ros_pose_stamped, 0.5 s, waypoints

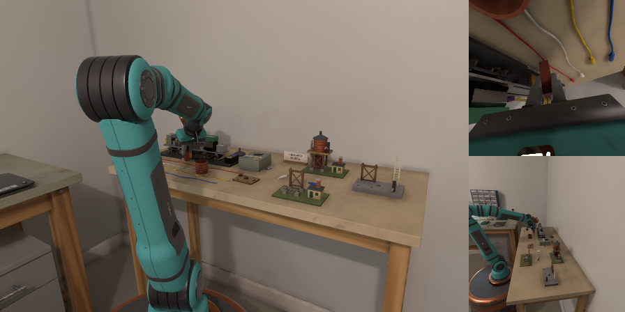R 378 348 59, 13 59 -79, -98 21 0, 17. Camera -340 -675 396, 67 69 -28, 71 -70 -3
pose: {position: {x: 0.3777, y: 0.3480, z: 0.0592}, orientation: {x: -0.595, y: 0.737, z: 0.201, w: 0.251}}
gripper: {position: 0.0173}

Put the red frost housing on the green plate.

pose: {position: {x: 0.3587, y: 0.2424, z: 0.1154}, orientation: {x: -0.505, y: 0.800, z: 0.173, w: 0.273}}
gripper: {position: 0.0000}
